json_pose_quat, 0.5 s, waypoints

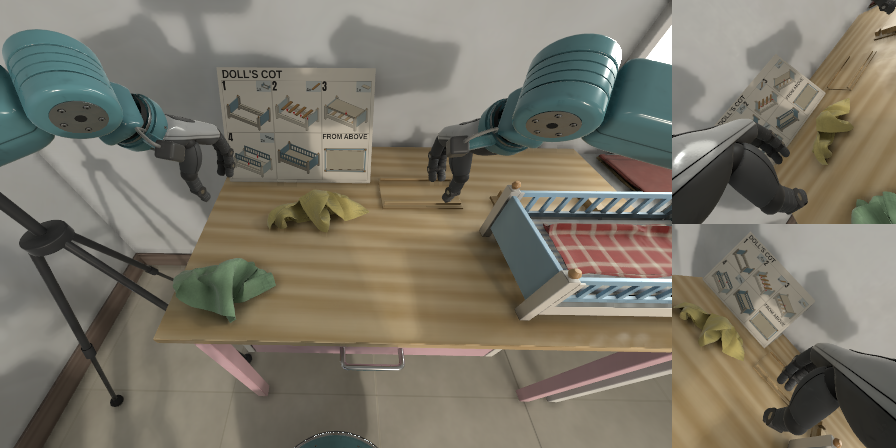R 526 -184 998, 0 0 -100, 99 10 0, 38, tips 15 21 124, 21 73 125, 4 74 125. L 528 207 1003, 2 2 -100, -96 27 -2, 50, tips 15 -15 124, 21 -79 125, 4 -79 126. Base. Head 0 49. Camera 172 0 1297, 66 0 -75, 0 -100 0
{"right": {"position": [0.526, -0.184, 0.998], "rotation": [0.001, -0.669, -0.743, 0.002], "gripper": 0.038, "thumb": [0.015, 0.021, 0.124], "index": [0.021, 0.073, 0.125], "middle": [0.004, 0.074, 0.125]}, "left": {"position": [0.528, 0.207, 1.003], "rotation": [0.014, -0.603, 0.798, -0.001], "gripper": 0.050, "thumb": [0.015, -0.015, 0.124], "index": [0.021, -0.079, 0.125], "middle": [0.004, -0.079, 0.126]}, "base": [0.000, 0.000, 0.000], "head": [-0.001, 0.849]}

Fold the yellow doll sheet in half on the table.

{"right": {"position": [0.594, -0.127, 0.928], "rotation": [0.000, -0.592, -0.806, 0.000], "thumb": [0.015, 0.020, 0.124], "index": [0.021, 0.074, 0.125]}, "left": {"position": [0.566, 0.125, 0.940], "rotation": [0.046, -0.351, 0.935, -0.003], "thumb": [0.015, -0.014, 0.124], "index": [0.021, -0.080, 0.125]}}
